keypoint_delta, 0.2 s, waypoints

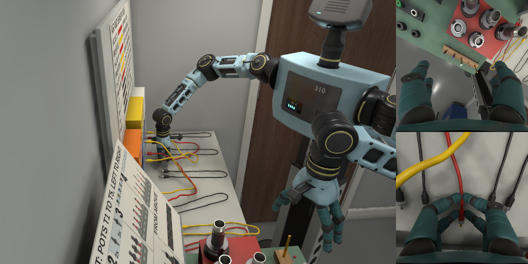R -120 813 1157, 2 100 1, 22 0 -98, 0, tips 19 -8 130, 19 8 130, -19 11 130, -19 -13 130. L 257 471 459, 0 100 0, -60 0 80, 112, tips 19 66 131, 19 -66 131, -19 -66 131, -19 66 131. Base. Camera 1646, 3 49 87, 100 -5 0

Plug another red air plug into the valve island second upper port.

R501482500501501496499501504t500519490i500473483m500474485r500528484 L500500500500501499500501499 B500500500
